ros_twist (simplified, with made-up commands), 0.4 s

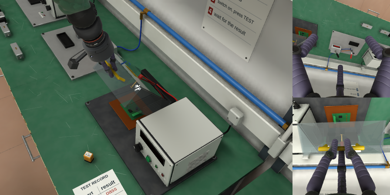R 496 -482 258, 21 -22 -95, 27 95 -16, 17. L 573 -77 529, 0 0 -100, 0 100 0, 102. Camera -152 -700 861, 67 10 -73, 19 -98 5

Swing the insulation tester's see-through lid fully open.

right_twist: {linear: {x: 0.142, y: -0.142, z: 0.122}, angular: {x: -0.08, y: -0.10, z: 0.00}}
right_gripper: {position: 0.010}
left_twist: {linear: {x: -0.001, y: 0.000, z: 0.000}, angular: {x: 0.00, y: 0.00, z: 0.00}}
left_gripper: {position: 0.102}
